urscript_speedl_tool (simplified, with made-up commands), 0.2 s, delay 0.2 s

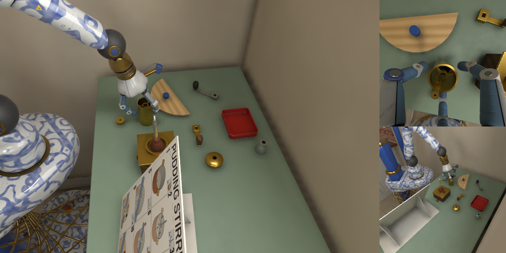R -124 626 630, 24 96 11, -8 13 -99, 67, tips 0 -42 146, 36 21 146, -35 21 146. Base. Camera 699, 3 75 66, 100 -4 0

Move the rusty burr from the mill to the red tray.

speedl(in_tool([0.012, -0.008, -0.052, 0.00, 0.00, 0.00]), a=5)
rq_move(128)
set_thumb([0.000, 0.000, 0.000])
set_index([0.000, 0.000, 0.000])
set_middle([0.000, 0.000, 0.000])
set_base([0.000, 0.000, 0.00])
